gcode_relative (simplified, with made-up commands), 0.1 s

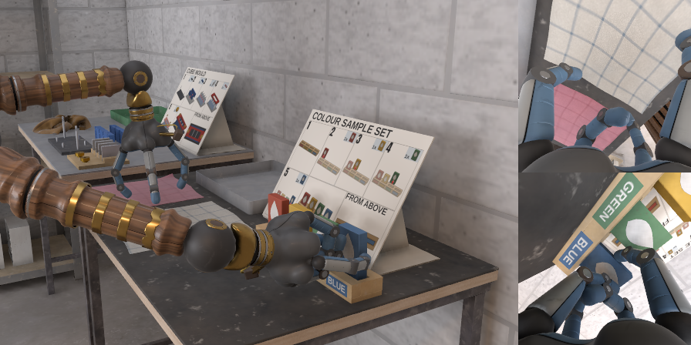R 811 -552 80, 95 21 -24, 25 1 97, 0, tips 0 22 146, 39 -2 181, 0 -23 106, -36 1 180. L 531 4 73, 11 2 -99, -8 -100 -3, 94, tips 0 139 161, 67 0 179, 0 26 113, -67 0 179. Base. Camera 374 -1431 487, 28 92 -26, 96 -30 -1

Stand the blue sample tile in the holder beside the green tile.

T1 G91 G1 X0.5 Y0.6 Z-3.1
T2 G91 G1 X0.0 Y0.0 Z0.0 A0.0 B0.0 C0.0 S94.1
